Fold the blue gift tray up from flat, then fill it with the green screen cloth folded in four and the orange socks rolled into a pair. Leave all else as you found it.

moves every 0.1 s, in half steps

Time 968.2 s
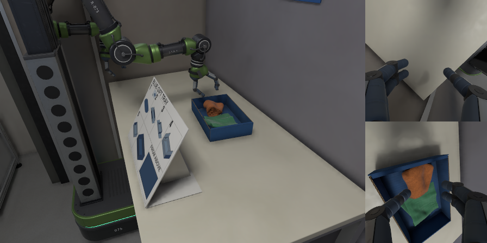C532 R528624523548588506587452511058t500462645i512537647m488537646e436565495 L400620595534593515441534426066t500542646i512459646m488459647e315545562

R444474521501514486500
R438480523500514490500
R431484526500514492500
R429484526500514492500
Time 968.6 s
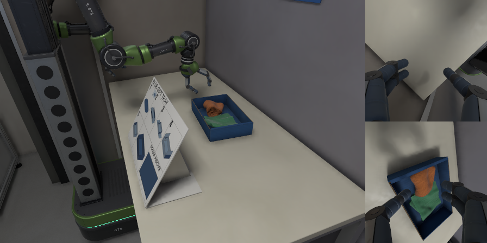C532 R519621527553585502585447504058t500462645i512537647m488537646e426568493 L400620595534593515441534426066t500542646i512459646m488459647e315545562

R429484526499516494500
R429484526499516494500
R431484526499516494500
R429486526499514494500
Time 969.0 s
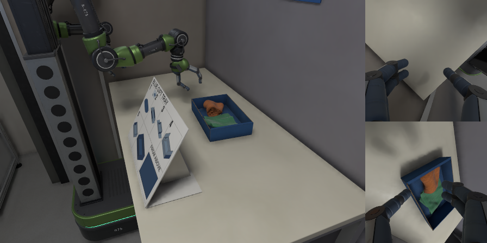C532 R509619530556583497583444498058t500462645i512537647m488537646e417569491 L400620595534593515441534426066t500542646i512459646m488459647e315545562

R431486526500514492500
R431486526500514492500
R429484524500516492500
R429484524499516494500
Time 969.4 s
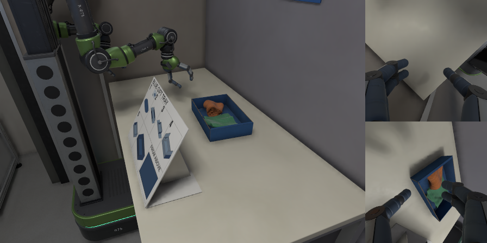C532 R498616535559580491580440491058t500462645i512537647m488537646e410570488 L399620595534593515441534426066t500542646i512459646m488459647e315545562

R429484526499516494500
R431486526499514494500
R431486526500514492500
R431486526500514492500
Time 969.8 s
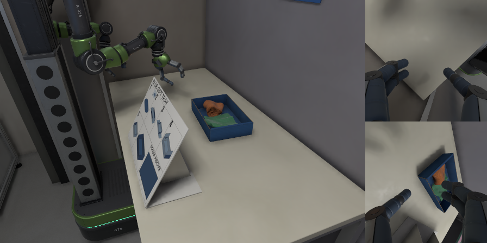C532 R487614539562578486576437485058t500462645i512537647m488537646e405570485 L399620595534593515441534426066t500542646i512459646m488459647e315545562

R431484526500516492500
R431484526499516494500
R431484524499516494500
R431484526499514494500
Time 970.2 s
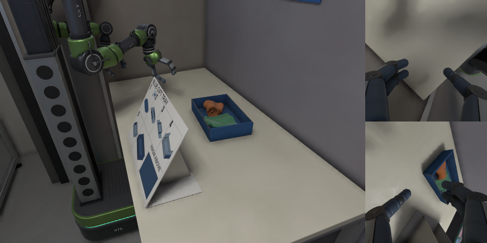C532 R476611543563575480572434479058t500462645i512537647m488537646e403570482 L399620595534593515441534426066t500542646i512459646m488459647e315545562

R433486525499514494500
R435486525499514494500
R447490519499512494500
R460492514
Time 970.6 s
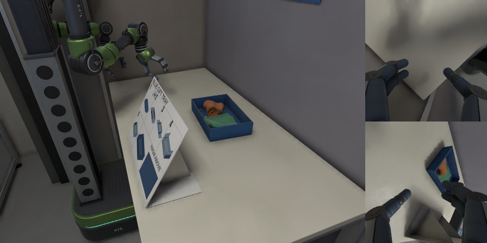C532 R467609546564572475568431475058t500462645i512537647m488537646e404570480 L399620595534593515441534426066t500542646i512459646m488459647e315545562

R476496509500506498500
hold
R496498501500502500500
hold
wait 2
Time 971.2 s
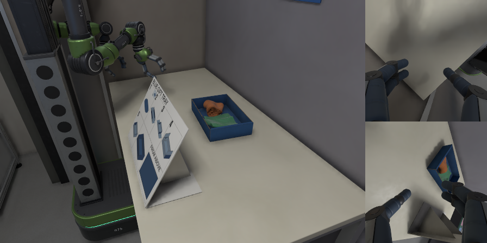C532 R465609547564572474567431473058t500462645i512537647m488537646e404570480 L399620595534593515441534426066t500542646i512459646m488459647e315545562

hold
hold
R502502498
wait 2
R500500500
hold
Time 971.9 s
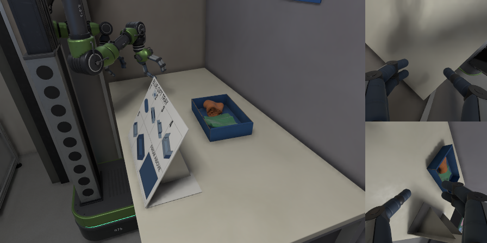C532 R465609547564572474567431474058t500462645i512537647m488537646e404570480 L399620595534593515441534426066t500542646i512459646m488459647e315545562

hold
hold
hold
hold
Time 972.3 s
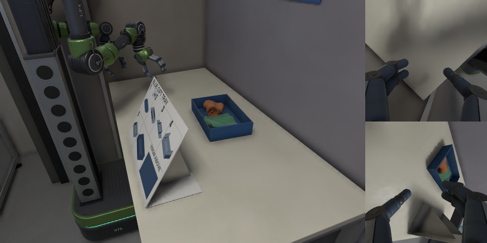C532 R465609547564572474567431474058t500462645i512537647m488537646e404570480 L399620595534593515441534426066t500542646i512459646m488459647e315545562

done
